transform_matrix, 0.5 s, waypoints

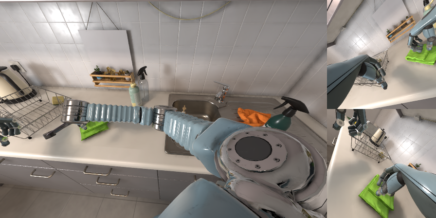R 633 16 70, 1 0 -100, 100 7 1, 16, tips 16 73 127, 25 105 127, 7 106 127, -11 105 123, -27 108 107. L 669 234 132, 8 -4 -100, -88 47 -9, 27, tips 16 -67 127, 25 -111 127, 6 -111 127, -11 -112 122, -28 -115 106. Camera 104 -55 481, 58 -49 -65, -65 -76 0
right matrix: -0.069 0.998 0.010 0.633 0.998 0.069 0.000 0.016 0.000 0.010 -1.000 0.070; gripper: 0.016; thumb: 0.016 0.073 0.127; index: 0.025 0.105 0.127; middle: 0.007 0.106 0.127; ring: -0.011 0.105 0.123; little: -0.027 0.108 0.107
left matrix: -0.468 -0.880 0.079 0.669 -0.883 0.466 -0.043 0.234 0.001 -0.090 -0.996 0.132; gripper: 0.027; thumb: 0.016 -0.067 0.127; index: 0.025 -0.111 0.127; middle: 0.006 -0.111 0.127; ring: -0.011 -0.112 0.122; little: -0.028 -0.115 0.106

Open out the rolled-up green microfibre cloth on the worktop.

right matrix: -0.032 1.000 0.000 0.603 1.000 0.032 0.000 0.031 0.000 0.000 -1.000 0.054; thumb: 0.017 0.073 0.127
left matrix: -0.468 -0.880 0.080 0.669 -0.884 0.466 -0.042 0.234 0.000 -0.090 -0.996 0.132; gripper: 0.028; index: 0.025 -0.110 0.127
